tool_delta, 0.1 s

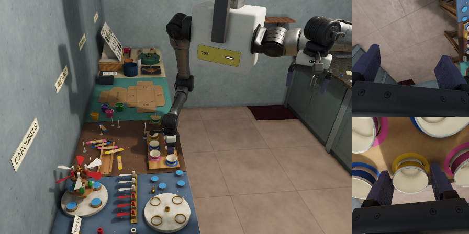R -5 952 1218, 0 100 0, -12 0 99, 64. L 432 373 824, 0 100 0, -88 0 47, 94. Base. Camera 1000, 1 53 85, 100 -3 0

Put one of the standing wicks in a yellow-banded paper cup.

R501501484500500500460 B500500500
